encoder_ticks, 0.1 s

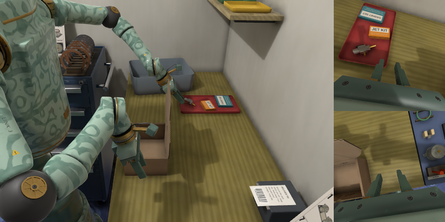R joints 43 50 -66 127 70 -107 105, 393 -204 942, 35 -2 -94, -4 -100 0, 40. L joints 82 45 -120 83 40 -33 90, 590 313 883, 63 -4 -78, -6 -100 1, 30. Torso joints 413. Base. Camera 391 -804 1507, 10 85 -52, 99 -10 3
2542,2613,1300,3496,2849,829,3245,40,2979,2564,681,2988,2503,1671,3071,30,413,0,0,2048

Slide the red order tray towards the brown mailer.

2542,2612,1299,3495,2848,830,3245,40,2969,2544,684,2945,2499,1696,3064,30,414,0,0,2048
